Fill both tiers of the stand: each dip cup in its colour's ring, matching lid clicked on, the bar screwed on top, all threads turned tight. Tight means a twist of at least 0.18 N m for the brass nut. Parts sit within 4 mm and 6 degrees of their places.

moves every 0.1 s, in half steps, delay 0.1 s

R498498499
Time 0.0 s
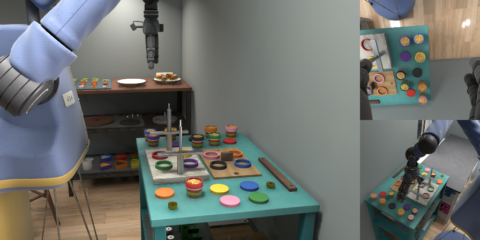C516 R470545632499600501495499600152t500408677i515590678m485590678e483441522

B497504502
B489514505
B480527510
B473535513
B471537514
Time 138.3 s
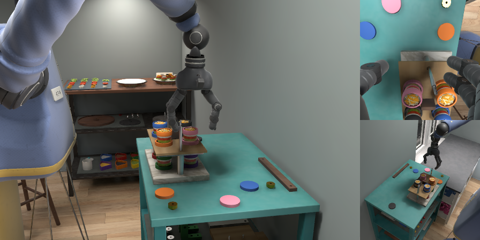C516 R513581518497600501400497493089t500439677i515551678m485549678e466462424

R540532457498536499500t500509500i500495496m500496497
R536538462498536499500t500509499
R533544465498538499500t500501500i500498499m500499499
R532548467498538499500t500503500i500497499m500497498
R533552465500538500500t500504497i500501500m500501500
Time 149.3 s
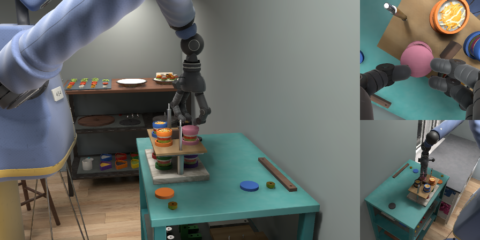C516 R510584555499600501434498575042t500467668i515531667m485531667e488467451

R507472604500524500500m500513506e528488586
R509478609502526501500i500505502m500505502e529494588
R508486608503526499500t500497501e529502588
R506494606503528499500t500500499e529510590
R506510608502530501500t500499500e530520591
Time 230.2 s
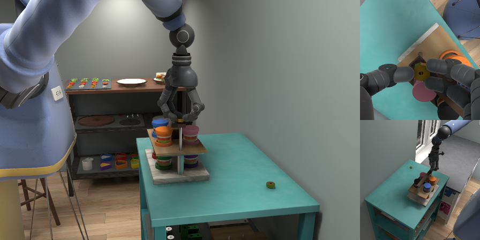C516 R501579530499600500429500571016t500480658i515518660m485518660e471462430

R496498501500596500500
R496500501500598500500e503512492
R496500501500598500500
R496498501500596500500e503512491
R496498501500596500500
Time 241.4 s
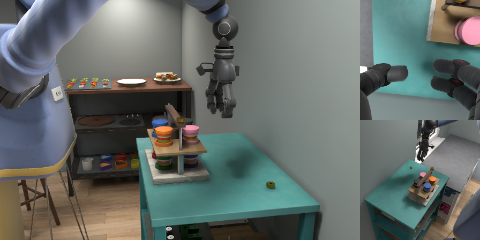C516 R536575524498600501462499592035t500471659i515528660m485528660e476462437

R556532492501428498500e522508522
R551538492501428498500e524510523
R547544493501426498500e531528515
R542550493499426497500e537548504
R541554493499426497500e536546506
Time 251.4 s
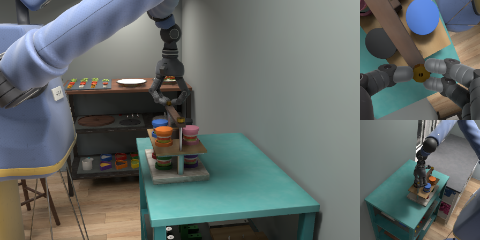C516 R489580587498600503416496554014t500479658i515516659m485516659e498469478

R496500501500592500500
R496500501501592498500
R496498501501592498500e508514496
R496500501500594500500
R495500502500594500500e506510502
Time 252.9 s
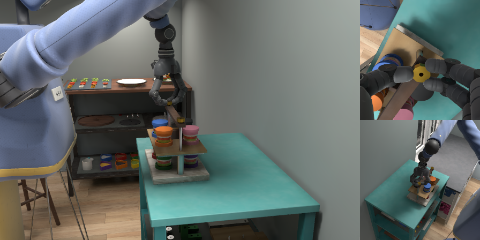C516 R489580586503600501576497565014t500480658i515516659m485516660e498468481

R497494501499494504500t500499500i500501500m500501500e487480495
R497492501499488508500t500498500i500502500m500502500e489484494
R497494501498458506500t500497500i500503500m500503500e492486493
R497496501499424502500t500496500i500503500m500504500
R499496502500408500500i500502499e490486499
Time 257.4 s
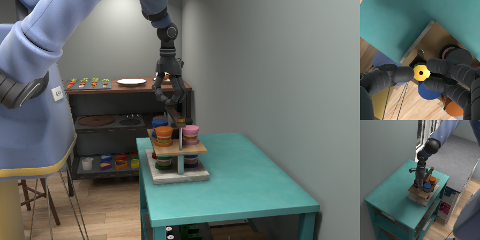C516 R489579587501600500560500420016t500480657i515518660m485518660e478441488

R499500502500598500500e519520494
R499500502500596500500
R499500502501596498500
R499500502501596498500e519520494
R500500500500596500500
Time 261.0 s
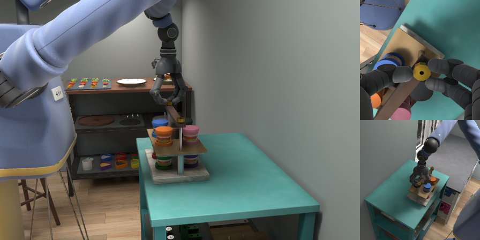C516 R489579586499600501562500579022t500477658i515522660m485522660e496465480

R497496503500404500500e491486501
R499496502500404500500i500501500m500501500
R499498502500404500500e489484502
R499498502500406500500
R499498504498406499500
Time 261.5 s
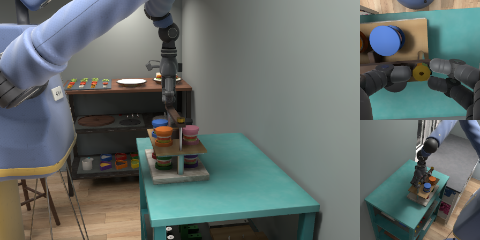C516 R489579586499600501477499597025t500476658i515523660m485523660e493461481

R499498502498406499500e489484507
R499498504500404500500
R497498503500404500500e489484502
R497498503500404500500
R499496504500404500500e487482506
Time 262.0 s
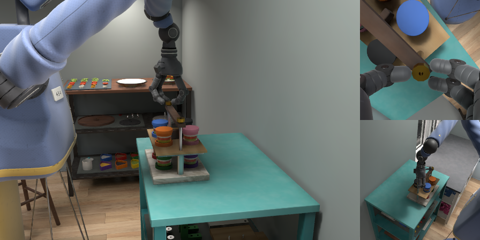C516 R490579586500600500410500544026t500476658i515524660m485524660e490456483

R499498504500406500500
R499498504498404499500e487482506
R497498503500400500500
R497498503500400500500e485482506
R497498501500400500500
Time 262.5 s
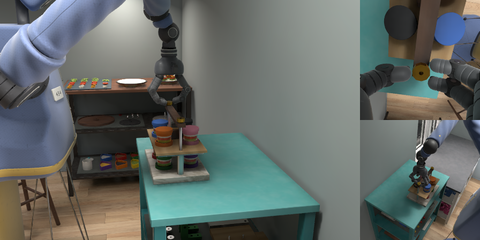C516 R490579587500600500410500456026t500476658i515524660m485524660e486451485

R497496503500400500500e485482507
R495498502498400499500
R495498502500400500500e485484507
R497498503500402500500
R497498501500400500500e484484503
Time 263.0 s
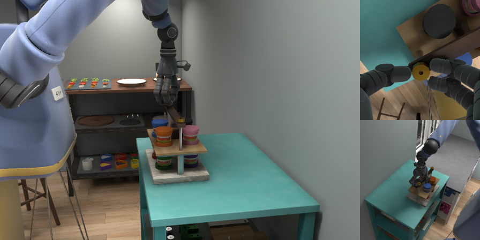C516 R489579587501600500482500402026t500476658i515524660m485524660e482445487

R496498501499400502500
R496498501499400502500
R496498501500400500500e484484503
R496498501500400500500
R496496501500402500500e482484504
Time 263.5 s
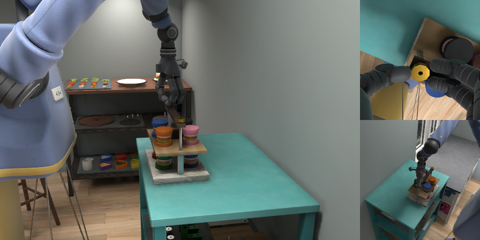C516 R489579587501600500568500427026t500476658i515524660m485524660e477440489

R497498501500400500500
R497498501500402500500e485486506
R498498499500404500500
R497498501500424500500t500505501i500495500m500495500
R499498502500460500500
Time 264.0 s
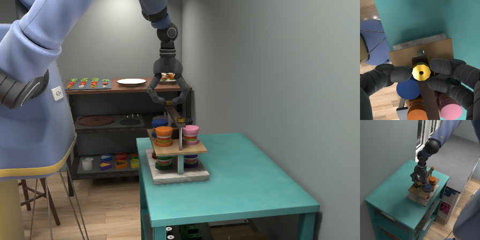C516 R489579587500600501600500508025t500476658i515523660m485523660e473437490

R499498502i500495500m500495500
Rt500499500i500499500m500500499
R497498501500526500500t500502497i500498498m500498498e503502499
R499498502500564500500t500506496i500495497m500496497
R499498504500588500500t500508496i500494497m500494498
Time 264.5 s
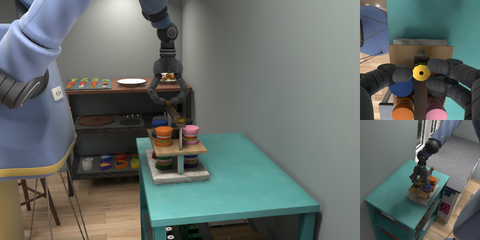C516 R489579587500600501600500504019t500478658i515519660m485520659e473437490

R499500504500596500500e519520494
R499500504500596500500t500507497i500494497m500495498
R499500504499596497500m500495498
R499500504501596498500m500494498e521520494
R499500502500596500500
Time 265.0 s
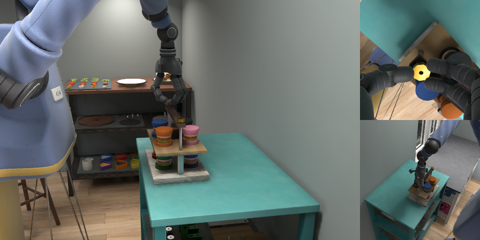C516 R489579587501600500567499425016t500480657i515518660m485518659e478442488

R499500502500596500500e519520494
R499500502500598500500
R499500502500596500500
R499500502500596500500e519520494
R500500500500596500500
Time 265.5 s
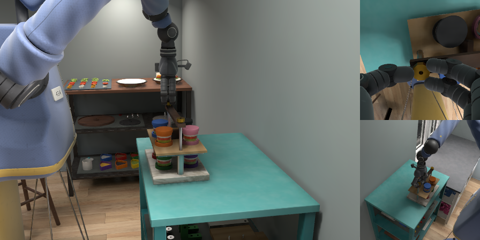C516 R489579587500600500483500401016t500480658i515518660m485518659e483447486

R500500500499598497500
R500500500499596497500e516520495
R498500499500596500500
R498500499500596500500e516520491
R498500499500596500500
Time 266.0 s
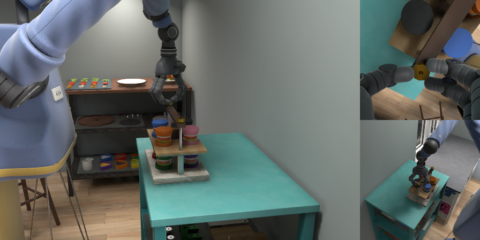C516 R490579587500600499412499452016t500480658i515518660m485518659e487452485

R498500499501598498500e515520493
R498500499500596500500
R498500499500596500500e515522493
R496500499500596500500
R496500499499596497500t500507498i500494498m500493497
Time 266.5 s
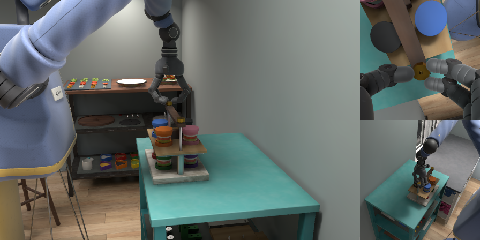C516 R490579587499600500408499539016t500480658i515518660m485518659e491457482

R496500499498596499500e513520494
R496500501500596500500
R496502501500596500500e513520492
R496502501500596500500
R496502501498596499500
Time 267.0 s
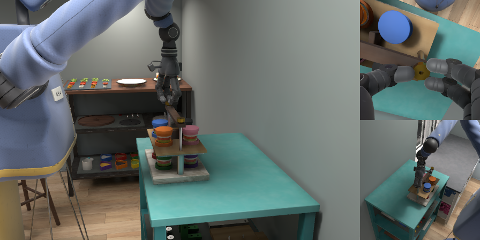C516 R490579586499600500473499596015t500480658i515519660m485518659e494462481

R496502501500598500500e512520496
R495502502501598498500
R495502502501596498500t500506497m500492495
R495502502500596500500e511518498
R497502503500582500500
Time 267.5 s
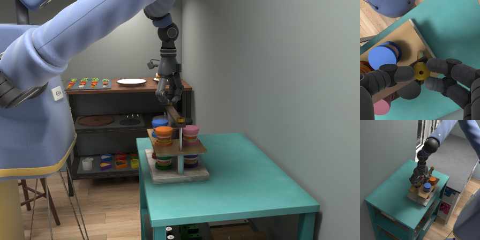C516 R489579586500600501559499581015t500480658i515519660m485518659e497466480

R497500503498546499500
hold
hold
R497500501500496500500t500505498i500495498m500493496
R497500501500494500500t500502499i500498499m500497498
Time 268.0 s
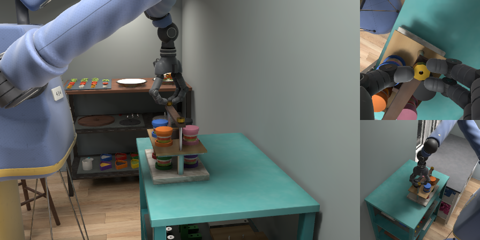C516 R489579586500600501580500560016t500480658i515518660m485518659e497467480

R497500501500494500500t500499500i500501500m500501500
R497500501500486500500t500498500i500502500m500502500
R497500501500456500500t500497500i500503500m500504500
R497500501500422500500t500497500i500504500m500504500e492490499
R497498501500406500500t500497500
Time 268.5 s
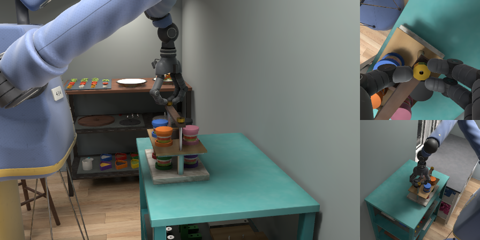C516 R489579586500600501563499578021t500477658i515521660m485520659e496466480

R497496501500404500500e488484504
R499498502498406499500t500499500
R501498504498406499500m500501500
R499498504499404502500m500501501e491488501
R499498502499404502500
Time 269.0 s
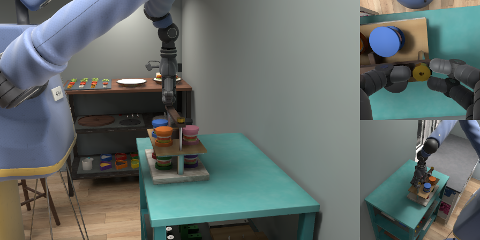C516 R489579586499600500479500598025t500475658i515523660m485523659e494461481

R499498502500404500500e489484502
R499498504500406500500
R497498503500406500500t500500501e490484505
R497498503500404500500
R499496504500404500500e488482504
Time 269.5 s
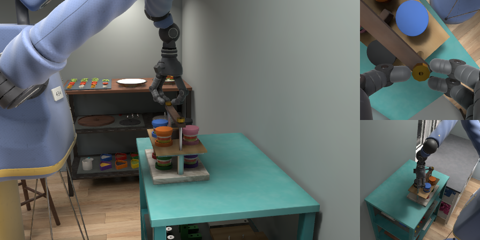C516 R490579586499600500411499545026t500475658i515523660m485523660e490456483

R499498504500406500500
R499498504500406500500e487484506
R497498503500404500500
R497496503500402500500e485482506
R497498501500402500500
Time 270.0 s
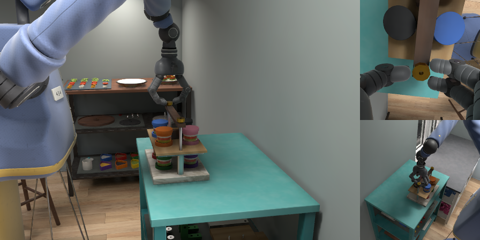C516 R490579587500600499409499458026t500475659i515523660m485523660e486451485

R497498503500402500500e485484506
R495498502500400500500
R495498502500400500500e484482505
R497498501500400500500
R495498502500400500500
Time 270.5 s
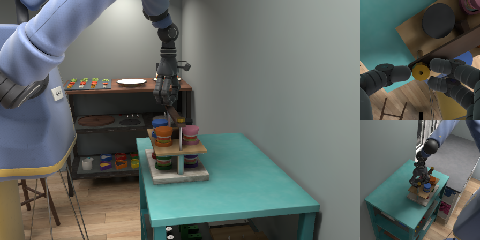C516 R489579587500600500479500402026t500475659i515523660m485523660e482446487

R496498501500400500500e484484503
R497498501500400500500
R496498501500402500500
R496498501500404500500e486486504
R497498501500404500500
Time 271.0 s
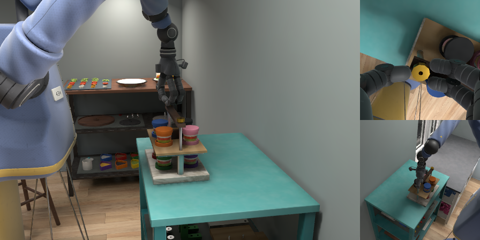C516 R489580587501600501565500424026t500475659i515523660m485523660e477441488

R497496501500404500500e483484507
R496498501500404500500
R497498501500406500500
R498498499498416499500t500505500i500495500m500495500e485488507
R497498501500448500500
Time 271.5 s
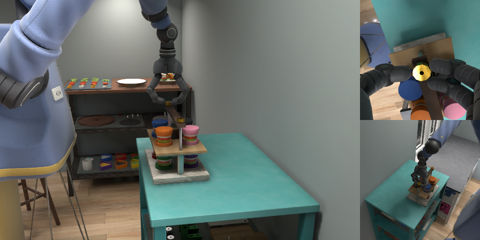C516 R489579587500600501600500502026t500475659i515523660m485523660e473437490

R497498501500480500500t500505500i500495500m500495500
R499498502500500500500t500499500i500499500m500499500
R499498502500516500500t500502497i500497498m500498498
R499498504500550500500t500506496i500495497m500495497
R497498503500582500500t500508496i500494497m500494497e516514495
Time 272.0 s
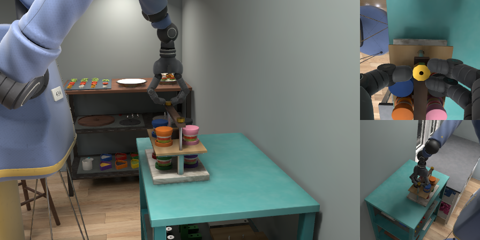C516 R489579587500600501600500509019t500478658i515519660m485519660e474438489

R497498503500596500500
R497498503500596500500t500507497i500494498m500494498
R499498502500596500500e519518494
R499500502498598499500
R499500504499598497500i500494497
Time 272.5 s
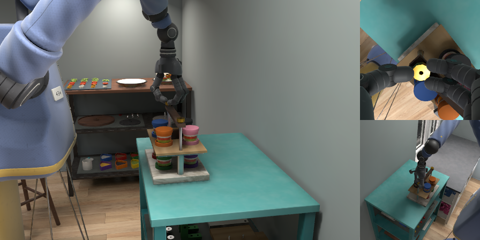C516 R489579587500600501571500429016t500479658i515518660m485518660e478441488

R499500502501596498500e518522491
R499500502500596500500
R499500502500598500500e519522494
R499500502500596500500
R499500502501596498500e518520491
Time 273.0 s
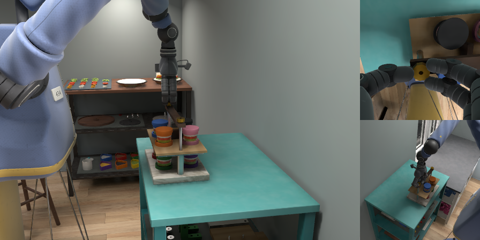C516 R489579587501600500488500401016t500480658i515518660m485518660e483447487

R500500500500596500500
R500500500500596500500e518520491
R500500500500596500500
R498500499501598498500
R498500499501598498500e515520493
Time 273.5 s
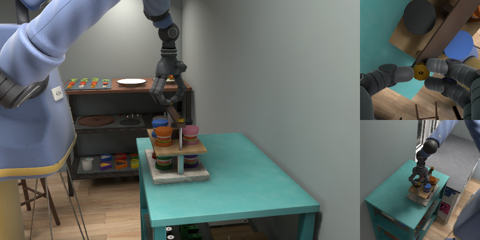C516 R490579587500600500415499448016t500480658i515518660m485518660e487452485

R498500499500596500500
R498500499500596500500
R498500499500596500500e515522493
R498500499498596499500
R496500499498596499500
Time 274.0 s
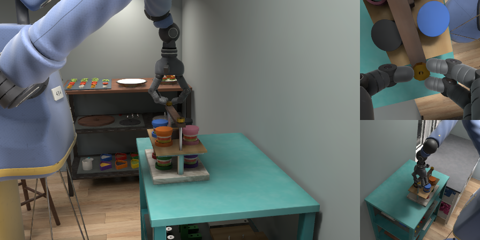C516 R490579587499600500406499534016t500480658i515518660m485518660e491457483

R496500501501596498500e514522490
R496500501501598498500
R496500501500596500500e511518493
R496500501500596500500
R496500501500596500500
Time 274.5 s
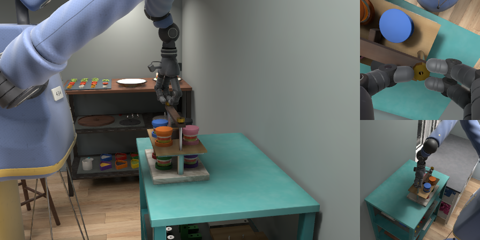C516 R489579586499600501468499595016t500480658i515518660m485518660e494462481

R496500501500596500500e513520494
R496500501500598500500
R495500502498596499500e511516498
R495500502500596500500
R497500503500590500500e510516497
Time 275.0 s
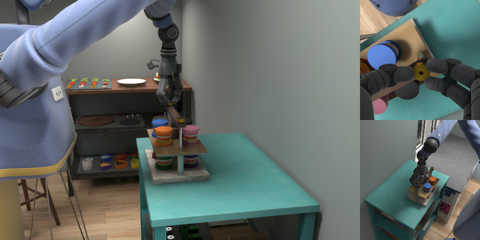C516 R489579586499600501555500584016t500480658i515518660m485518660e497466480

R497500501500556500500
hold
R497500501
R497500501500500500500
hold
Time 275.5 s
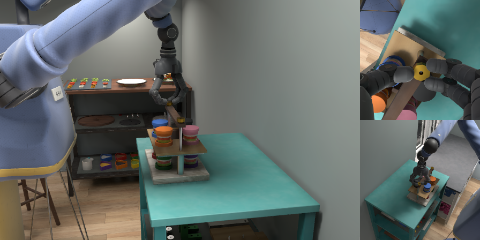C516 R489579586500600501580500561016t500480658i515518660m485518660e497467480

hold
R497500501498496499500t500505498i500495497m500495497
R497500501498494499500t500502499i500498499m500498499
R497500501500494500500t500499500i500501500m500501500
R497498501500488500500t500498500i500502500m500502500
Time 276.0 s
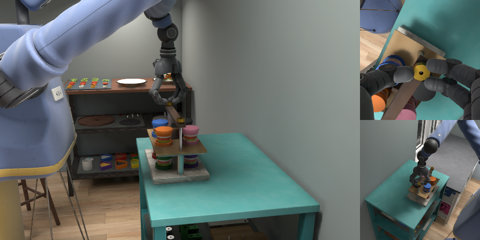C516 R489579586500600501579500562016t500480658i515519660m485518660e497467480

R497498501500456500500t500496500i500504500m500504500
R499500502499422502500m500504500e494492498
R499498502499406502500
R497496501500404500500
R497498501500404500500i500501500e489486501
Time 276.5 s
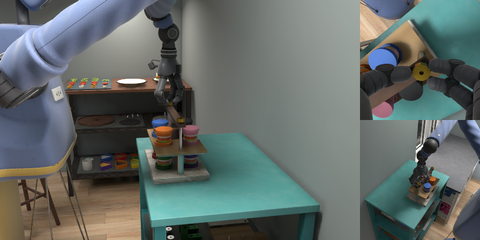C516 R489579586499600501532500595024t500476658i515522660m485523660e496464480

R499498502500404500500t500500501
R499496504500404500500e490484503
R499498504500404500500
R499498502500406500500e490484505
R499498502500404500500
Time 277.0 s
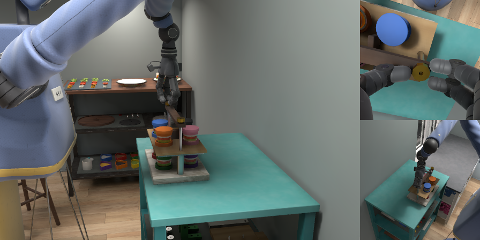C516 R489580586499600500446499584025t500476659i515523660m485523660e492459482

R499498504500404500500e487484506
R499500504498404499500
R499498504498404499500
R497496503500404500500e488484504
R497498503500406500500m500501500
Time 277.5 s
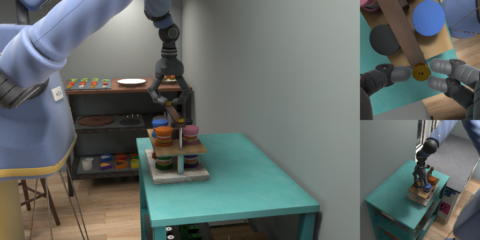C516 R490580587499600499401500511025t500476659i515523660m485523660e489455484

R497498503500404500500e486482504
R497498503500402500500
R497498503500402500500e486482504
R497498503500400500500
R497496503500400500500e485482506
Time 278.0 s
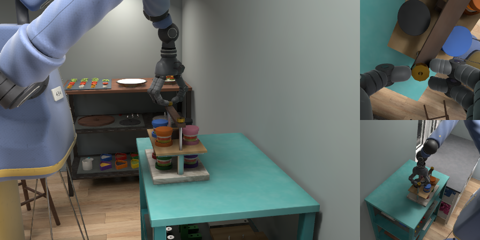C516 R489580587500600499430500428025t500476659i515523660m485524660e485449486

R495498502499400502500
R495498502500400500500e486484504
R497498501500400500500
R497498501500400500500e484484503
R496498501500400500500
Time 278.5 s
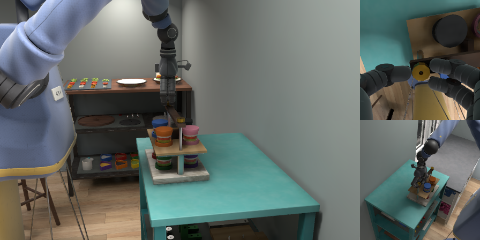C516 R489580587501600500516500401026t500476659i515523660m485524660e480444488

R496498501500402500500e484484503
R496498501500404500500
R497498501500404500500
R497498501500404500500e484486505
R497498501500406500500
